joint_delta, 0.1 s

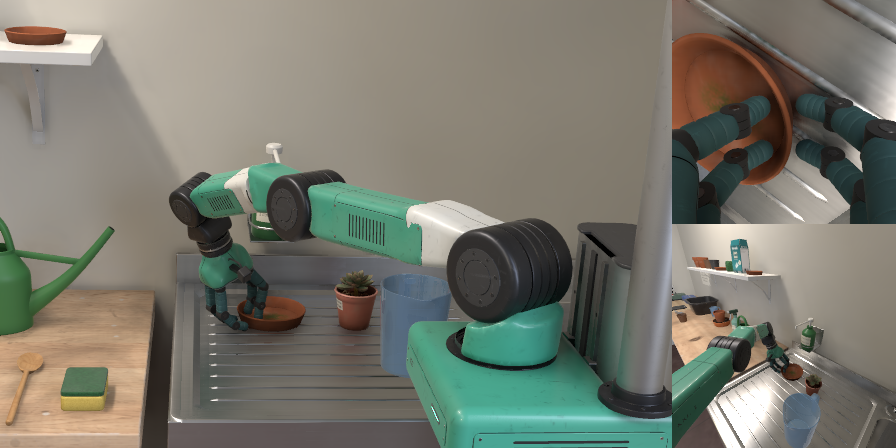R joints 56 86 23 -25 75 -78, 352 -621 20, -36 -20 -91, 80 44 -41, 17, tips 18 -16 146, 18 16 146, -18 16 146, -18 -16 147. Torso joints 930. Camera 450 1277 752, -13 -95 -28, -99 12 5

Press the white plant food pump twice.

R498498497501505499501t500500501i500500500m500502500r500500500
